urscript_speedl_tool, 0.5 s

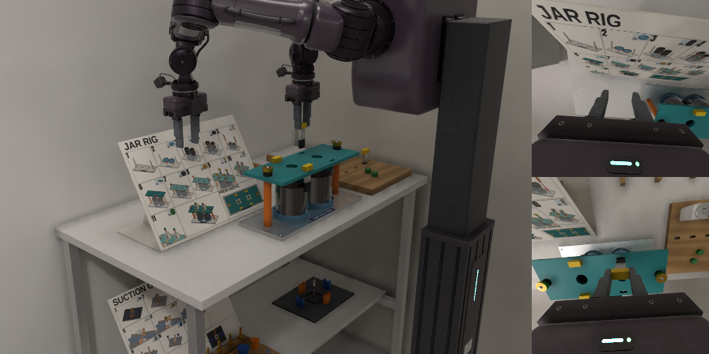R 108 423 1689, 0 100 0, 65 0 76, 31. L -203 410 1455, 0 100 1, 65 -1 76, 42. Base. Camera 653, 0 33 94, 100 0 0

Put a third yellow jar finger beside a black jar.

speedl(in_tool([-0.002, 0.000, 0.015, 0.02, 0.00, 0.00]), a=5) # right
rq_move(214) # right
speedl(in_tool([0.000, 0.000, 0.000, 0.00, 0.00, 0.00]), a=5) # left
rq_move(157) # left
set_base([0.000, 0.000, 0.000])
